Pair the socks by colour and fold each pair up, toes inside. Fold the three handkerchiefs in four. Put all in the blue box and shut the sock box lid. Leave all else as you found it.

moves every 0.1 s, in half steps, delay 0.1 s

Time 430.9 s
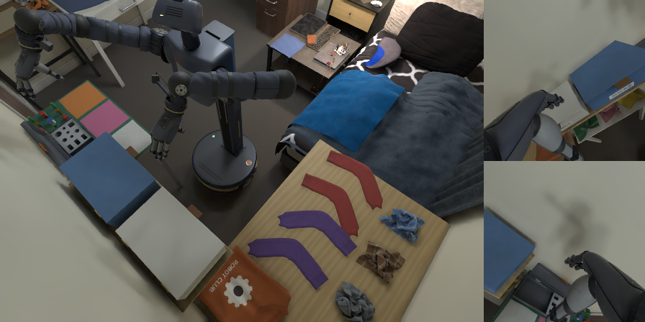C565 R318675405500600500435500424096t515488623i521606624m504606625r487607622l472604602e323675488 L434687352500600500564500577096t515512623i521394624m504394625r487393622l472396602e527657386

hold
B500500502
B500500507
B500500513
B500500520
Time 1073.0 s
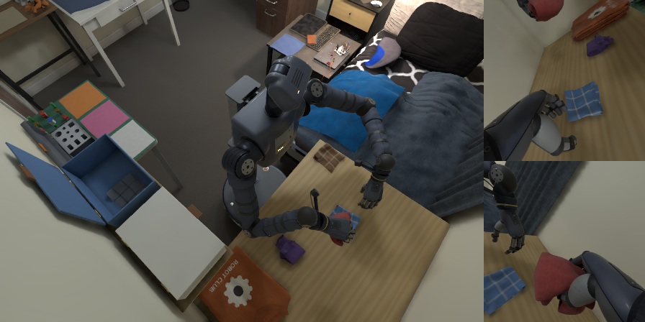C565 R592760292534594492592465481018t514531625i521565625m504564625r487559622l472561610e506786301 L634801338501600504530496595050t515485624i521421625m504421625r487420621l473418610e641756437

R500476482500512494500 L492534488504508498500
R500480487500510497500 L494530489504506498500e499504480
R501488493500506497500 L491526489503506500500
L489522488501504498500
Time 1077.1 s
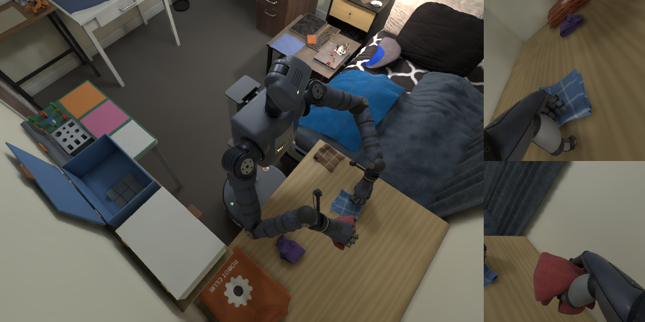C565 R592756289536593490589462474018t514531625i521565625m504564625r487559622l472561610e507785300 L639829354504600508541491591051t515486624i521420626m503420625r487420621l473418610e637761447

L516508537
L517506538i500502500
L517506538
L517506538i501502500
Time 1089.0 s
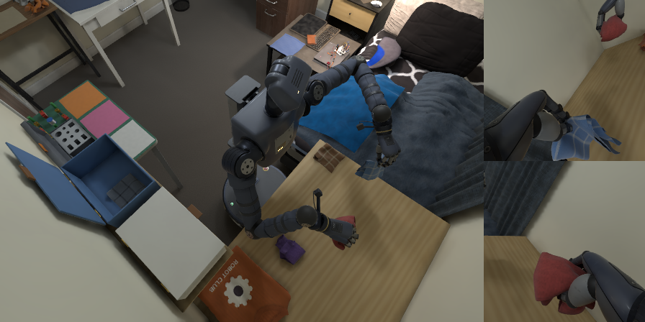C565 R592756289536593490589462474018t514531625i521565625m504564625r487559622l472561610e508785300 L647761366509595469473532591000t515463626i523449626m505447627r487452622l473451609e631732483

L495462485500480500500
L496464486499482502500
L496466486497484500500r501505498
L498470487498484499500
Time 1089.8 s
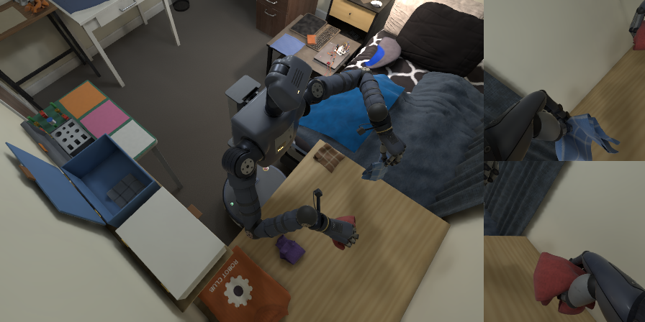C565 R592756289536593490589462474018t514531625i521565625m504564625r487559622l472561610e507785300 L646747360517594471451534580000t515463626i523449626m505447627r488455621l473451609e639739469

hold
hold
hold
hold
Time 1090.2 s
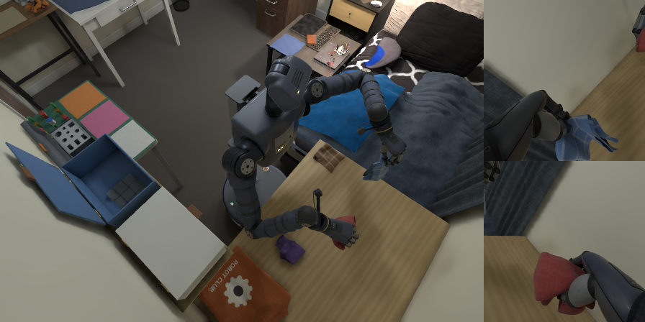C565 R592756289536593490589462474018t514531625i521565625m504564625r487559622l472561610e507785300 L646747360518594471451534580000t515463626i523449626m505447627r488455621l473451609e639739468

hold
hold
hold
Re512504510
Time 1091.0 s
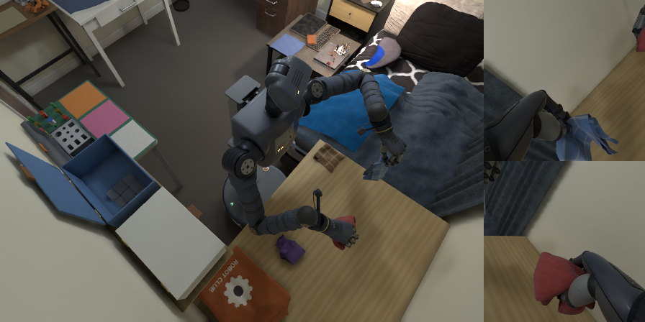C565 R592756289536593490589462474018t514531625i521565625m504564625r487559622l472561610e513788306 L646747360518594471451534580000t515463626i523449626m505447627r488455621l473451609e639739468

hold
hold
hold
hold
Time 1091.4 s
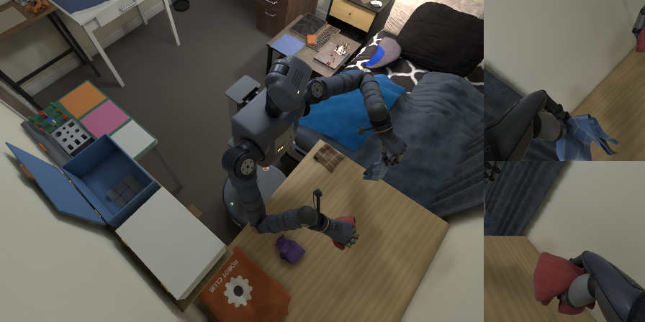C565 R592756289536593490589462474018t514531625i521565625m504564625r487559622l472561610e513788307 L646747360518594471451534580000t515463626i523449626m505447627r488455621l473451609e639739468

hold
R500496500 L500496500
R500486500e502486501 L500486500e500486500
R500476500e502474501 L500474500e500474500
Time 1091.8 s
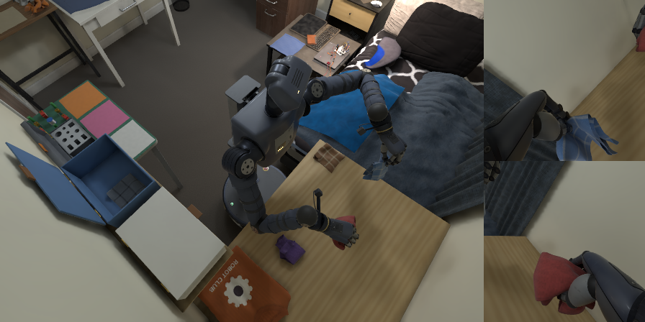C565 R592754289536593490589462474018t514531625i521565625m504564625r487559622l472561610e514787306 L646745360518594471451534580000t515463626i523449626m505447627r488455621l473451609e639738468

R499466502e502466501 L500466500e500466500
R499458502e504460498 L499460502e501462498
R500452500e507454495 L500452500e503460497
R500454500e504456495 L498454499e501460496
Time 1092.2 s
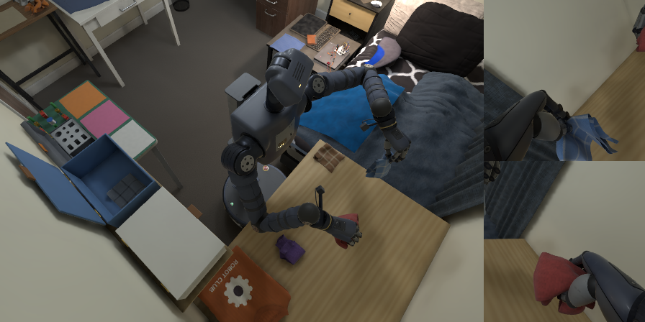C565 R592746289536593489589462474018t514531625i521565625m504564625r487559622l472561610e514781306 L646738360518594471451534580000t515463626i523449626m505447627r488455621l473451609e639732468

R498458499e501458498 L498458499e501460498
R498460499e500460500 L500460500e500460500
R500464500e499462502 L499462502e499462502
R500462500e500460500 L499462502e500462500
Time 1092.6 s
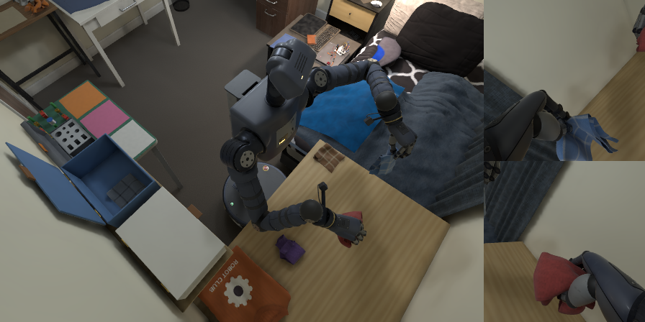C565 R592736289536593490589462474018t514531625i521565625m504564625r487559622l472561610e515770306 L646727360518594471451534580000t515463626i523449626m505447627r488455621l473451609e640721468

R499462502e500460500 L500462500e500460500
R500460500e501460498 L500460500e500460500
R500462500e503460500 L500462500e500462500
R500462500e502462501 L500462500e500464500
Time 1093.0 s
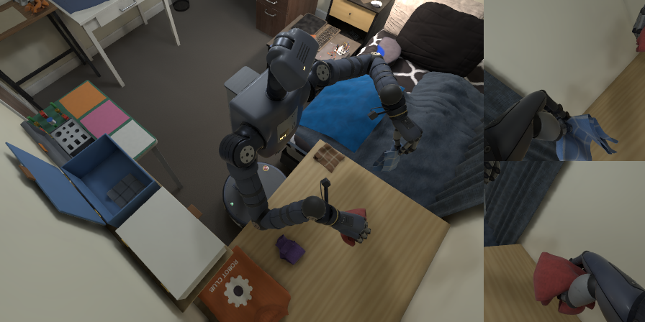C565 R592729289536593490589462474018t514531625i521565625m504564625r487559622l472561610e515763306 L646720360518594471451534580000t515463626i523449626m505447627r488455621l473451609e640715468

R500464500e499462502 L500464500e500462500
R500462500e500460500 L500462500e500462500
R499460502e501460498 L500460500e500460500
R499462502e500462500 L498462499e500462500
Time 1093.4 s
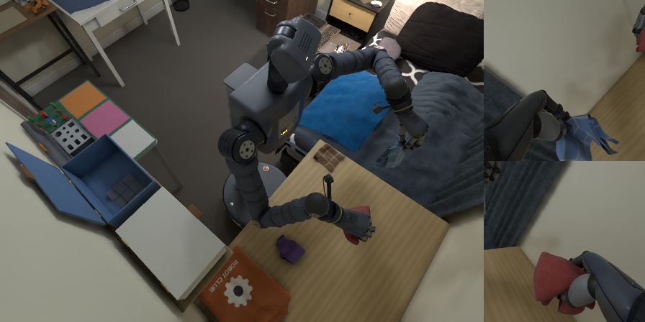C565 R592720289536593490589462474018t514531625i521565625m504564625r487559622l472561610e515755306 L646711360518594471451534580000t515463626i523449626m505447627r488455621l473451609e640706468

R498464499e499462502 L499464502e500464500
R498462499e500460500 L499462502e500462500
R500462500e500460500 L500462500e500460500
R500462500e500460500 L500462500e500462500
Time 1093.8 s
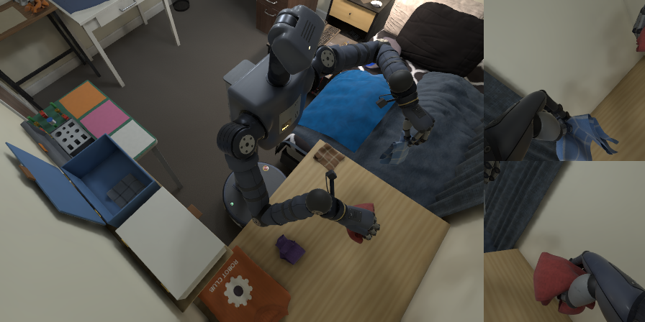C565 R592711289536593490589462474018t514531625i521565625m504564625r487559622l472561610e515744306 L646702360518594471451534580000t515463626i523449626m505447627r488455621l473451609e640696468

R500462500e500460500 L500462500e500462500
R500466500e497462503 L498466499e499462502
R499474502e493468508 L498474499e497464503
R499486502e495480506 L499484502e497478503
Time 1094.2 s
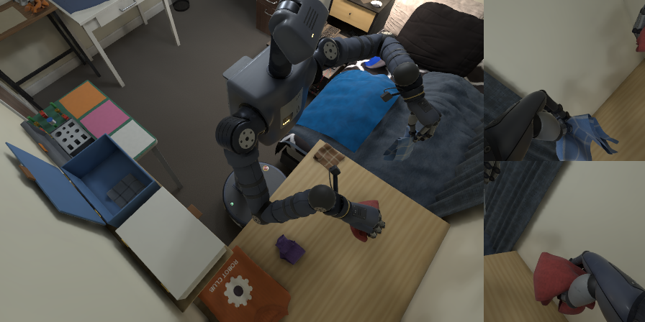C565 R592704289536593490589462474018t514531625i521565625m504564625r487559622l472561610e514736306 L646695360518594471451534580000t515463626i523449626m505447627r488455621l473451609e639688468

Le499492502
R500498500
hold
hold
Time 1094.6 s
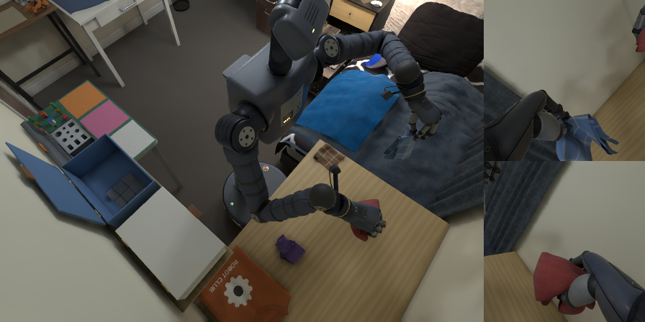C565 R592703289536593490589462474018t514531625i521565625m504564625r487559622l472561610e513736307 L646694360518594471451534580000t515463626i523449626m505447627r488455621l473451609e639687468

hold
hold
hold
L500500500 B499500500
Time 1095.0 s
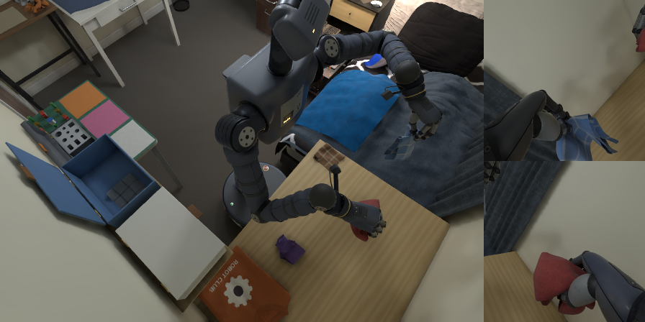C565 R592703289536593490589462474018t514531625i521565625m504564625r487559622l472561610e513736307 L646694360518594471451534580000t515463626i523449626m505447627r488455621l473451609e639687468

B498500499
B496500499
B494500498
B493500498
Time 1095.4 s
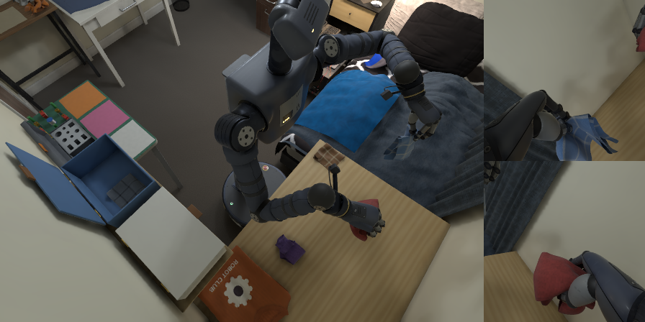C565 R591703290536593490589462474018t514531625i521565625m504564625r487559622l472561610e513736307 L645694361518594471451534580000t515463626i523449626m505447627r488455621l473451609e639687469

B492500497
B491500497
B490500497
B490500497
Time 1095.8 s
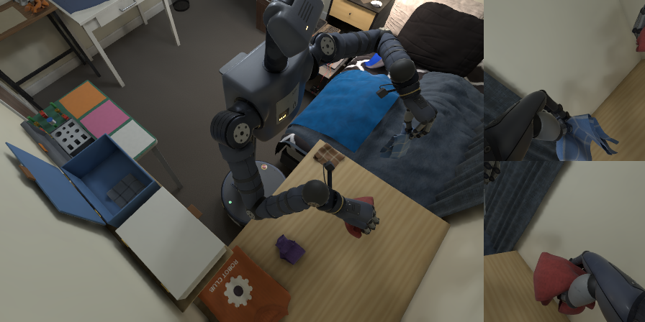C565 R587703292536593489589462473018t514531625i521565625m504564625r487559622l472561610e509736310 L642694362517594471451534580000t515463626i523449626m505447627r488455621l473451609e636687470

B490500497
B490500497
B491500497
B491500497
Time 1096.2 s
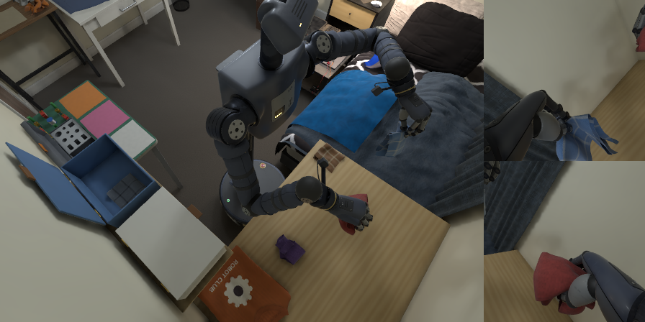C565 R583703294536593489588462472018t514531625i521565625m504564625r487559622l472561610e505736313 L638694364517594470452534581000t515463626i523449626m505447627r488455621l473451609e634687472

B492500498
B493500498
B495500499
B496500499
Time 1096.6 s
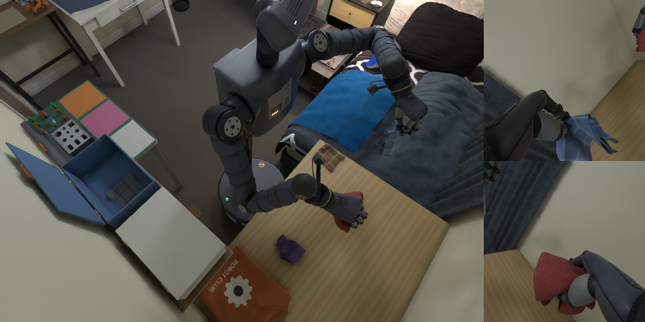C565 R580703296536593489588462472018t514531625i521565625m504564625r487559622l472561610e502736315 L635694366517594470453534581000t515463626i523449626m505447627r488455621l473451609e632687474

hold
hold
B499500500
B497500499
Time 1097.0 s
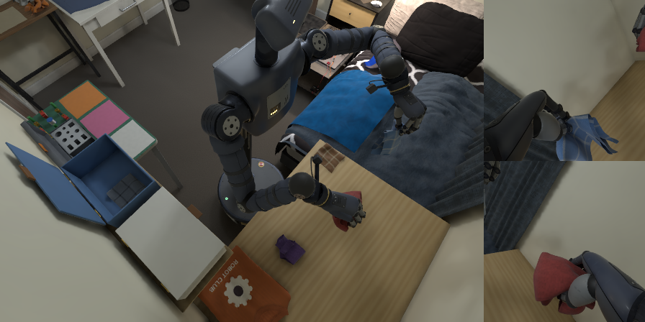C565 R579703296536593489588462472018t514531625i521565625m504564625r487559622l472561610e501736316 L635694366517594470453534581000t515463626i523449626m505447627r488455621l473451609e631687474

B496500499
B494500498
B493500498
B492500497
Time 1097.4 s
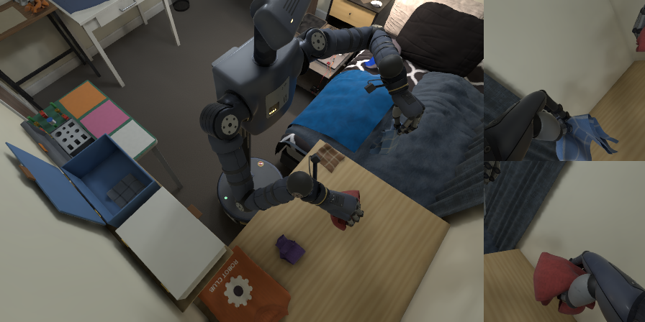C565 R577703298536593488588462471018t514531625i521565625m504564625r487559622l472561610e499736317 L633694367517594470453534581000t515463626i523449626m505447627r488455621l473451609e630687475

B491500497
B490500497
B490500497
B490500497
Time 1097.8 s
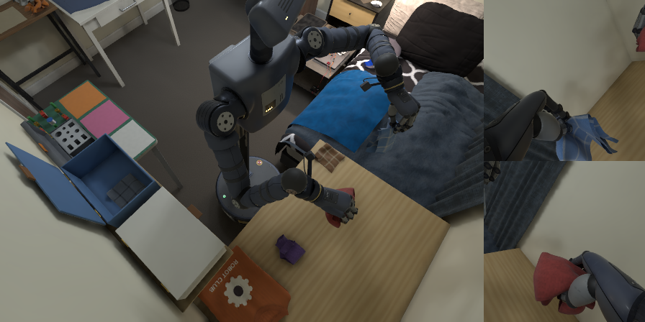C565 R573703300536593488588462471018t514531625i521565625m504564625r487559622l472561610e496736320 L630694368517594470454534582000t515463626i523449626m505447627r488455621l473451609e628687477

B490500497
B490500497
B491500497
B493500498
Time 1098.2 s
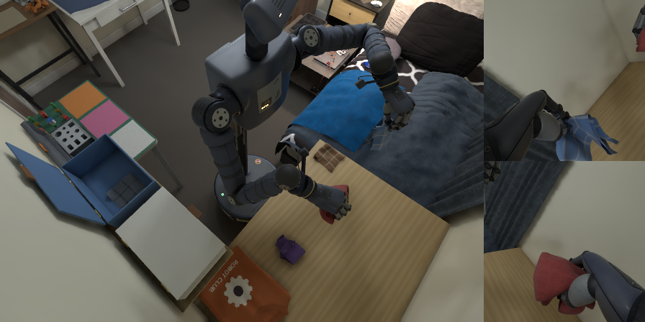C565 R569703302536593488587462470018t514531625i521565625m504564625r487559622l472561610e492736323 L626694370516594470455534582000t515463626i523449626m505447627r488455621l473451609e625687479

B494500498
B495500499
B496500499
hold
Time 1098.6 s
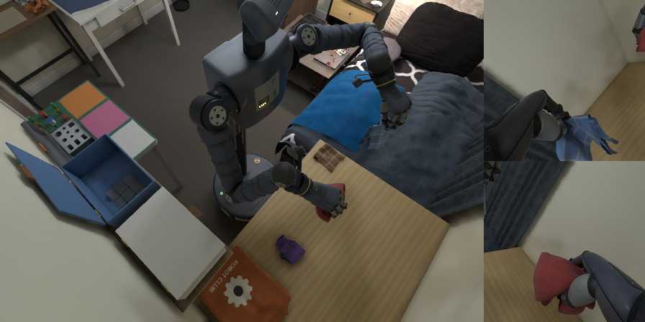C565 R567703304536593488587462469018t514531625i521565625m504564625r487559622l472561610e489736325 L624694372516594470455534582000t515463626i523449626m505447627r488455621l473451609e623687480

hold
B499500500
B497500499
B495500499
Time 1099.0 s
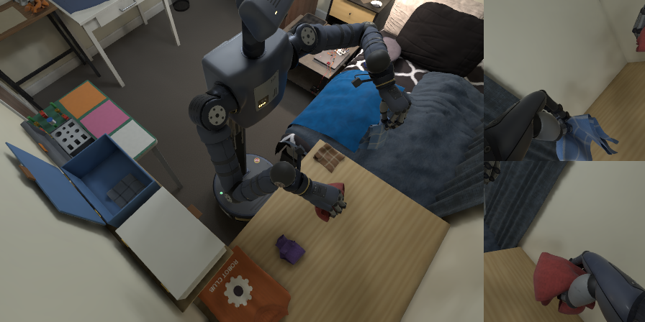C565 R566703304536593488587462469018t514531625i521565625m504564625r487559622l472561610e488736326 L624694372516594470455534583000t515463626i523449626m505447627r488455621l473451609e623687480

B494500498
B493500498
B492500498
B491500497
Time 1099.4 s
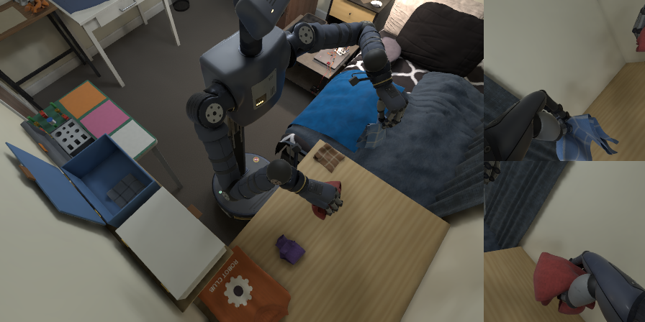C565 R563703306536593487587462469018t514531625i521565625m504564625r487559622l472561610e486736328 L621694374516594470456534583000t515463626i523449626m505447627r488455621l473451609e621687482

B490500497
B490500497
B490500497
B490500497
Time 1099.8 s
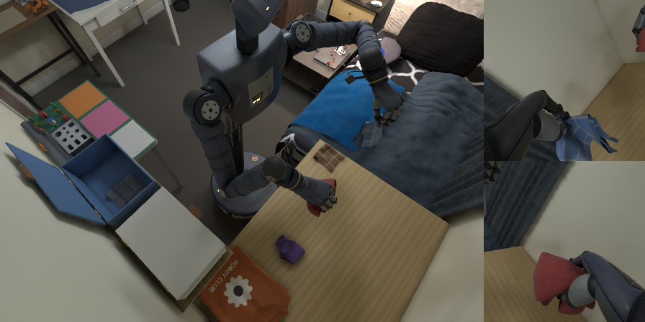C565 R560703308536593487587462468018t514531625i521565625m504564625r487559622l472561610e483736330 L618694375516594470456534583000t515463626i523449626m505447627r488455621l473451609e619687483

B490500497
B491500497
B493500497
B494500498
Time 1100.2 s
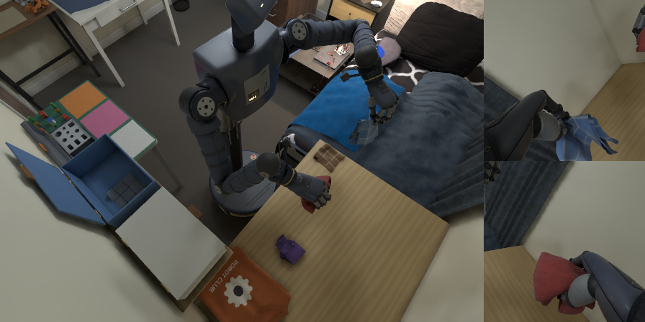C565 R555703311535593487587462467018t514531625i521565625m504564625r487559622l472561610e479736334 L615694377515594469457534584000t515463626i523449626m505447627r488455621l473451609e617687485

B495500499
B496500499
hold
hold
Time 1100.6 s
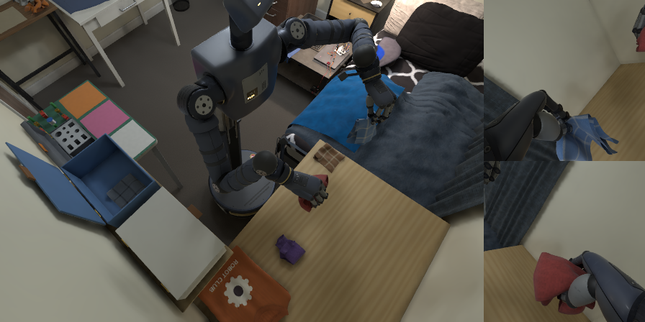C565 R554703312535593487586462467018t514531625i521565625m504564625r487559622l472561610e477736335 L613694378515594469457534584000t515463626i523449626m505447627r488455621l473451609e615687486

B499500500
B497500500
B495500499
B494500498
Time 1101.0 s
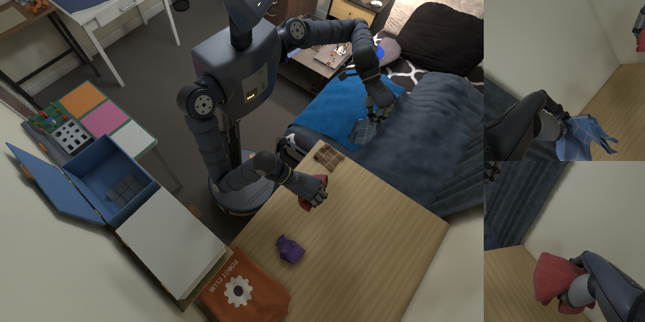C565 R553703312535593487586462467018t514531625i521565625m504564625r487559622l472561610e476736336 L613694378515594469457534584000t515463626i523449626m505447627r488455621l473451609e615687487

B493500498
B491500497
B490500497
B490500497
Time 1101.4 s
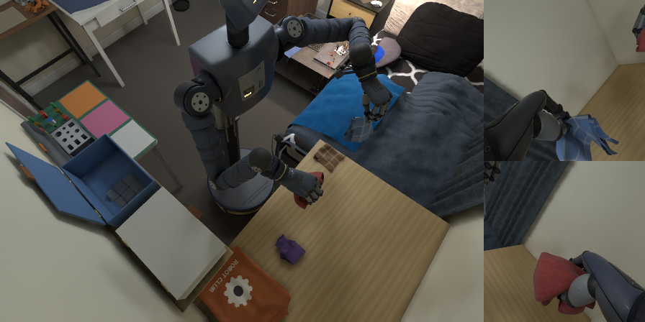C565 R549703315535593486586462466018t514531625i521565625m504564625r487559622l472561610e472736339 L609694380515594469458534584000t515463626i523449626m505447627r488455621l473451609e612687489

B490500497
B490500497
B491500497
B491500497
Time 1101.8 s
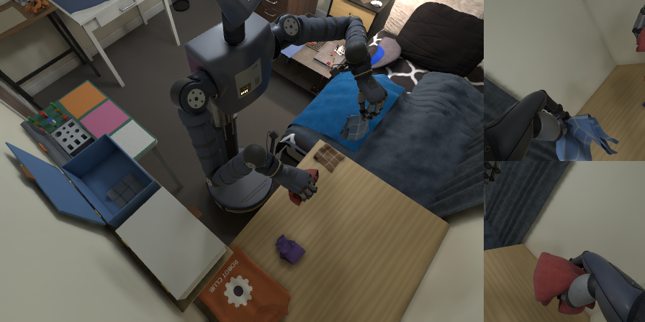C565 R546703317535593486586462465018t514531625i521565625m504564625r487559622l472561610e470736342 L606694382515594469459534584000t515463626i523449626m505447627r488455621l473451609e610687490

B491500497
B493500498
B494500498
B495500499
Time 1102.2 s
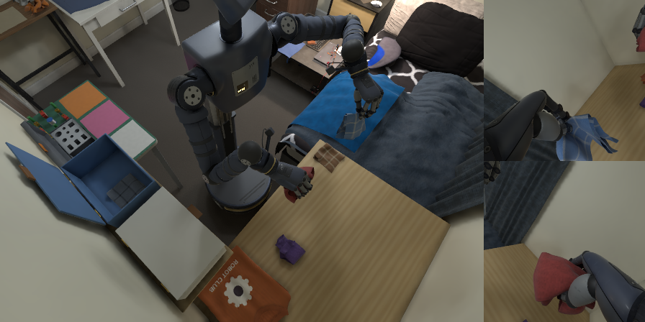C565 R542703319535593486586462465018t514531625i521565625m504564625r487559622l472561610e466736345 L603694384515594469460534585000t515463626i523449626m505447627r488455621l473451609e608687492

hold
B499500500
hold
B498500500
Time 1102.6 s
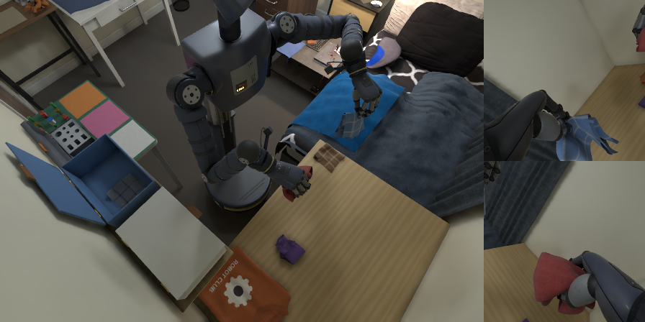C565 R542703320535593486586462465018t514531625i521565625m504564625r487559622l472561610e465736346 L603694384514594469460534585000t515463626i523449626m505447627r488455621l473451609e608687493

B496500499
B495500498
B494500498
B492500498
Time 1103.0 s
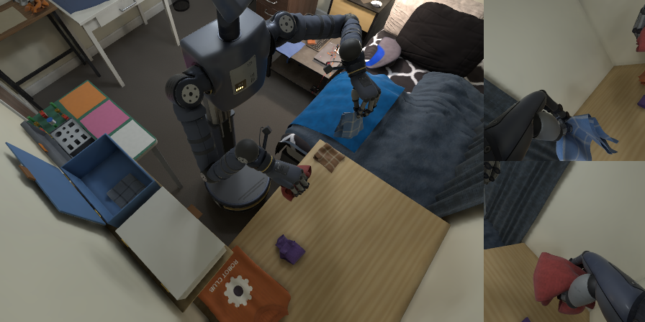C565 R540703321535593486585462464018t514531625i521565625m504564625r487559622l472561610e464736347 L601694385514594469460534585000t515463626i523449626m505447627r488455621l473451609e607687493

B491500497
B491500497
B490500497
B490500497
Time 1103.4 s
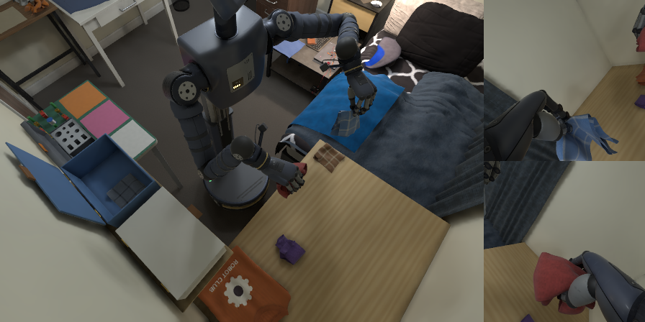C565 R537703323535593485585462464018t514531625i521565625m504564625r487559622l472561610e461736349 L598694387514594469461534585000t515463626i523449626m505447627r488455621l473451609e605687495

B490500497
B490500497
B491500497
B492500497
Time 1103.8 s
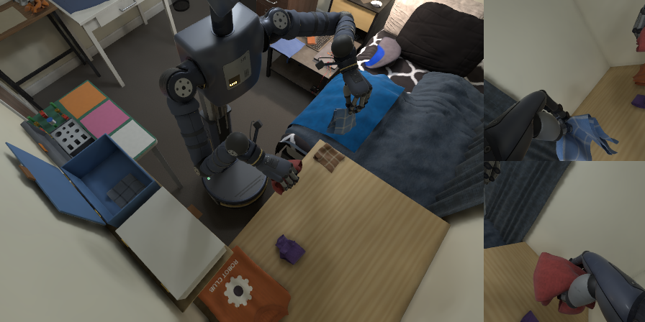C565 R532703326535593485585462463018t514531625i521565625m504564625r487559622l472561610e457736353 L595694389514594469461534586000t515463626i523449626m505447627r488455621l473451609e602687497

B493500498
B494500499
B496500499
B497500499
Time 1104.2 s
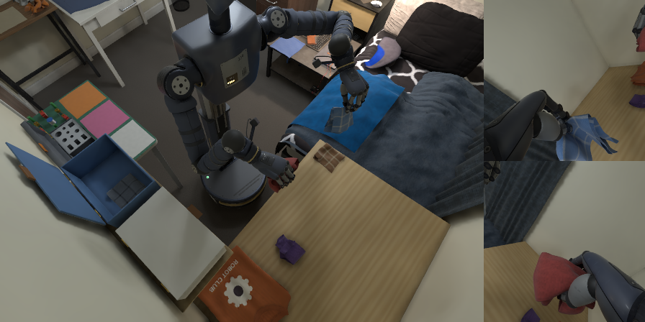C565 R530703328535593485585462462018t514531625i521565625m504564625r487559622l472561610e454736356 L592694391514594469462534586000t515463626i523449626m505447627r488455621l473451609e600687499

hold
B499500500
B497500500
B495500499
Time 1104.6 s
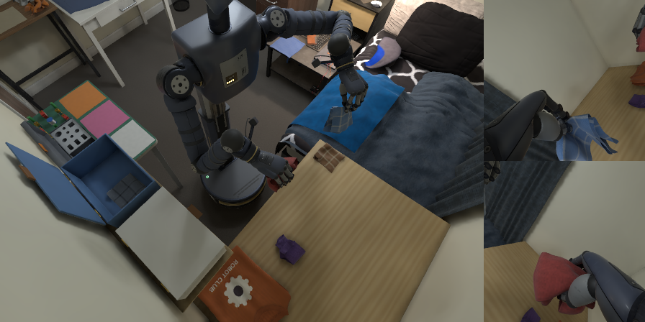C565 R529703328535593485585462462018t514531625i521565625m504564625r487559622l472561610e453736357 L592694391514594469462534586000t515463626i523449626m505447627r488455621l473451609e600687500

B493500498
B491500497
B491500497
B491500497
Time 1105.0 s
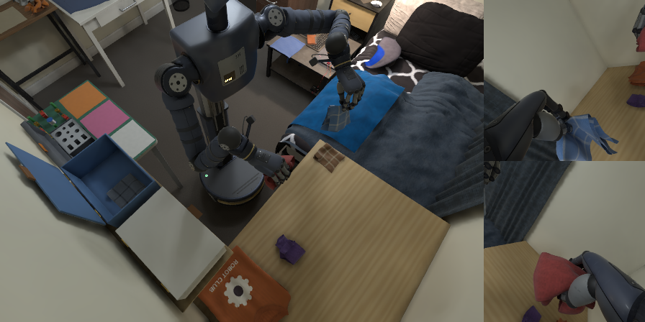C565 R526703331534593484584462462018t514531625i521565625m504564625r487559622l472561610e451736358 L590694393513594468463534586000t515463626i523449626m505447627r488455621l473451609e598687501

B491500497
B492500497
B493500498
B495500499
